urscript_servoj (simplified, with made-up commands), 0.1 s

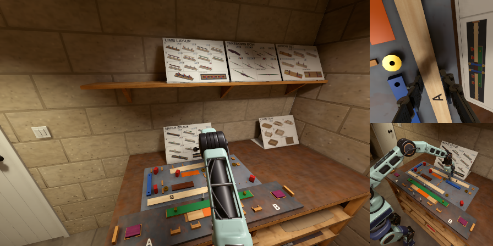R joints 10 59 -11 62 4 44 71, 713 -232 37, 23 -19 -95, 97 5 23, 37. Torso joints 418. Base. Camera 9 114 691, 90 -21 -39, -23 -97 0
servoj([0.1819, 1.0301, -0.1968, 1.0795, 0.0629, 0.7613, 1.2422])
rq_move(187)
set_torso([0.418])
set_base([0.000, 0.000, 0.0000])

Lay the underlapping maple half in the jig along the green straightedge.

servoj([0.1825, 1.0330, -0.1961, 1.0792, 0.0641, 0.7553, 1.2430])
rq_move(207)
set_base([0.000, 0.000, -0.0001])
